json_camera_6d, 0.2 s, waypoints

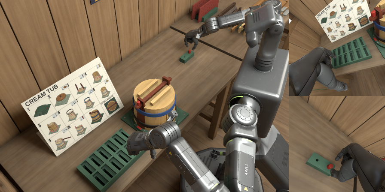R 279 -300 1693, 2 65 76, -74 -50 44, 15, tips 15 26 124, 15 69 125, 6 43 74, -10 40 66, -21 39 60. L -13 205 1043, 4 67 74, 89 32 -33, 59, tips 15 4 124, 15 -97 126, 6 -44 74, -10 -40 66, -21 -39 60. Base. Camera 1146, -4 -67 -74
{"right": {"position": [0.279, -0.300, 1.693], "rotation": [-0.671, 0.572, -0.472, -0.741, -0.505, 0.443], "gripper": 0.015, "thumb": [0.015, 0.026, 0.124], "index": [0.015, 0.069, 0.125], "middle": [0.006, 0.043, 0.074], "ring": [-0.010, 0.040, 0.066], "little": [-0.021, 0.039, 0.060]}, "left": {"position": [-0.013, 0.205, 1.043], "rotation": [0.457, -0.674, 0.581, 0.888, 0.318, -0.331], "gripper": 0.059, "thumb": [0.015, 0.004, 0.124], "index": [0.015, -0.097, 0.126], "middle": [0.006, -0.044, 0.074], "ring": [-0.010, -0.040, 0.066], "little": [-0.021, -0.039, 0.060]}, "base": [0.000, 0.000, 0.000]}

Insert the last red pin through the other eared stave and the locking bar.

{"right": {"position": [0.277, -0.299, 1.693], "rotation": [-0.671, 0.570, -0.475, -0.742, -0.503, 0.443], "gripper": 0.014, "thumb": [0.015, 0.026, 0.124], "index": [0.015, 0.067, 0.125], "middle": [0.006, 0.043, 0.074], "ring": [-0.010, 0.040, 0.066], "little": [-0.021, 0.039, 0.060]}, "left": {"position": [-0.012, 0.205, 1.043], "rotation": [0.457, -0.674, 0.580, 0.888, 0.317, -0.331], "gripper": 0.059, "thumb": [0.015, 0.004, 0.124], "index": [0.015, -0.097, 0.126], "middle": [0.006, -0.044, 0.074], "ring": [-0.010, -0.040, 0.065], "little": [-0.021, -0.039, 0.060]}, "base": [0.000, 0.000, 0.000]}
